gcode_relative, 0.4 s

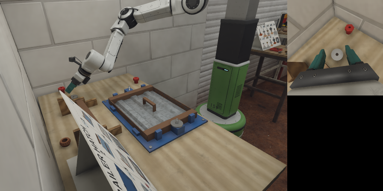R 944 -275 76, 54 -45 -71, -64 -77 0, 64. Base. Camera 1095 696 493, -47 -74 -48, -83 55 -4

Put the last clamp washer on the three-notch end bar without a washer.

G91 G1 X2.4 Y-6.2 Z-17.0 A0.1 B0.1 C-0.4 S64.2
